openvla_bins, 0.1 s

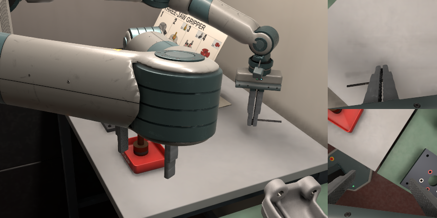R -40 108 967, -2 88 48, 75 33 -58, 128. L 270 37 1360, -3 88 47, -99 -9 10, 4. Base. Camera 735, 1 -88 -48

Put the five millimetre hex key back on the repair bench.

128 128 128 128 128 128 255 132 136 131 128 128 128 0 128 128 128
